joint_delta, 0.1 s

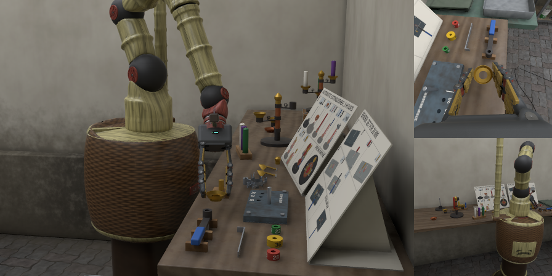R joints 21 -28 80 102 78 -27 138, 406 -281 75, 28 -59 -76, -90 -43 0, 50. Torso joints 263. Camera 945 -1457 499, -42 88 -22, 90 43 -1

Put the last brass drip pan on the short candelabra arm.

R434459453580530496479491
